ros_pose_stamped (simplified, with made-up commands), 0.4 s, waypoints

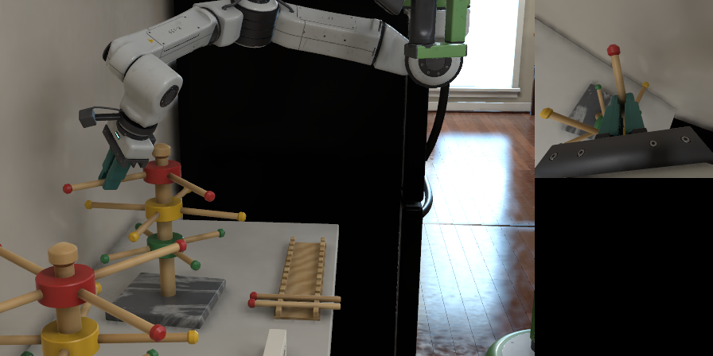R 989 62 280, 37 -40 -84, 29 -81 52, 11. Base. Camera 1016 1442 671, -22 -93 -28, -97 23 -1
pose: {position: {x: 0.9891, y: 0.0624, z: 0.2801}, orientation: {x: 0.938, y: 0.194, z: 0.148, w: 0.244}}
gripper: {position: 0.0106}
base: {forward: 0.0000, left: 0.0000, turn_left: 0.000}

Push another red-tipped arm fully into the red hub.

pose: {position: {x: 0.9858, y: 0.0578, z: 0.2796}, orientation: {x: 0.979, y: 0.175, z: 0.107, w: 0.020}}
gripper: {position: 0.0000}
base: {forward: 0.0000, left: -0.0001, turn_left: 0.001}
